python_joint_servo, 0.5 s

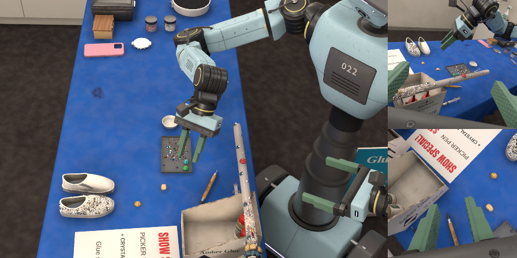R joints 64 41 -54 108 -124 90 39, 533 -183 971, 48 13 -87, 25 -97 -1, 34. L joints 39 25 -2 104 -81 88 -34, 461 147 1096, 14 -96 -24, -99 -15 5, 110. Torso joints 244. Camera 1213 410 2000, -53 -45 -72, -68 73 4
right.servo_j([1.111, 0.709, -0.936, 1.880, -2.163, 1.567, 0.685])
right.gripper.move(0.034)
left.servo_j([0.673, 0.439, -0.033, 1.822, -1.409, 1.540, -0.590])
left.gripper.move(0.110)
torso.move(0.244)

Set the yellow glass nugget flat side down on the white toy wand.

right.servo_j([1.058, 0.685, -0.963, 1.522, -2.243, 1.346, 0.515])
